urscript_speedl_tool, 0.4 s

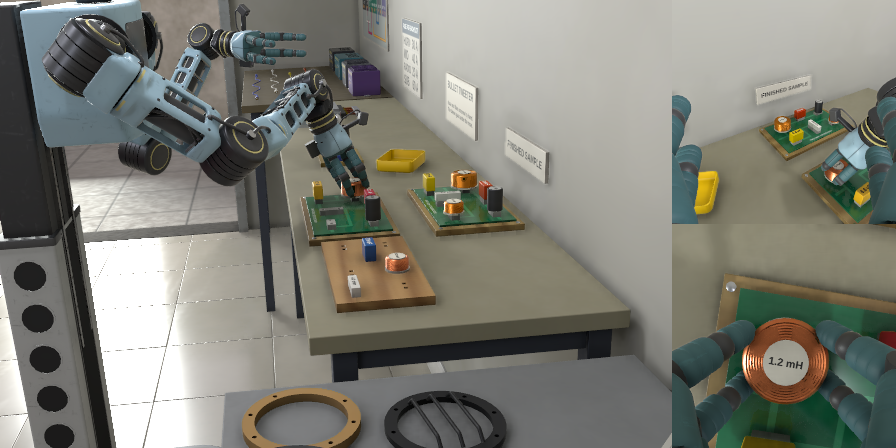R 15 431 1571, 39 92 10, 27 -1 -96, 36, tips 20 -25 129, 19 27 130, -19 28 130, -19 -26 130. L -121 171 1785, 88 7 -47, -47 1 -88, 112, tips 19 66 131, 19 -66 131, -19 -66 131, -19 66 131. Base. Camera 483, -1 31 95, 100 5 0

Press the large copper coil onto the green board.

speedl(in_tool([0.009, -0.001, -0.018, 0.00, 0.00, 0.00]), a=5) # right
rq_move(163) # right
set_thumb([0.003, -0.082, 0.034]) # right
set_index([-0.005, 0.125, 0.068]) # right
set_middle([0.000, 0.127, 0.068]) # right
set_ring([-0.005, -0.120, 0.065]) # right
speedl(in_tool([-0.002, -0.004, 0.003, 0.00, 0.00, 0.00]), a=5) # left
rq_move(0) # left
set_thumb([0.000, 0.000, 0.000]) # left
set_index([0.000, 0.000, 0.000]) # left
set_middle([0.000, 0.000, 0.000]) # left
set_ring([0.000, 0.000, 0.000]) # left
set_base([0.000, 0.000, 0.000])
